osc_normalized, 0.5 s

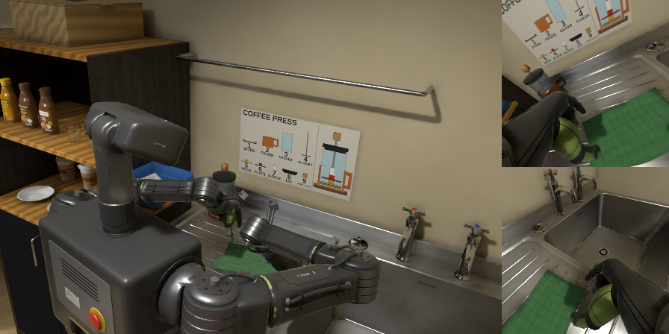R 509 -50 81, 40 43 -81, 44 -86 -24, 42, tips 15 7 125, 15 86 125, 7 43 75, -10 40 66, -21 39 59. L 522 147 107, 12 -16 -98, -92 -38 -5, 43, tips 15 -7 124, 15 -86 125, 7 -44 74, -10 -40 66, -21 -39 60. Base. Camera -360 -609 832, 72 57 -40, 64 -77 4

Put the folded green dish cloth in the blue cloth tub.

[-0.041, 0.071, -0.011, -0.057, -0.073, -0.037, 0.12, 0.000, 0.000, 0.000, 0.000, 0.000, 0.000, 0.000, 0.000, 0.000, 0.000, 0.000, 0.000, 0.000, 0.000, 0.000, 0.080, -0.066, -0.016, 0.051, 0.037, -0.388, 0.11, 0.000, 0.000, 0.000, 0.000, 0.000, 0.000, 0.000, 0.000, 0.000, 0.000, 0.000, 0.000, 0.000, 0.000, 0.000, 0.000, 0.000, 0.000]
